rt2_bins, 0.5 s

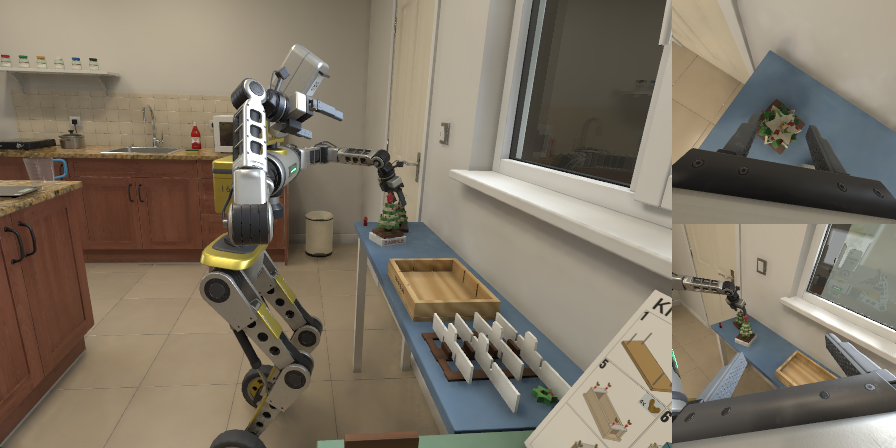R 230 -213 1236, 69 66 -29, 71 -56 42, 110. L 482 430 907, 42 25 -87, 51 -86 0, 64. Base. Camera 361 -1225 1276, -8 96 -28, 100 9 3

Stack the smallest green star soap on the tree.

0 128 128 128 128 128 128 0 108 117 201 109 158 152 152 128 128 128
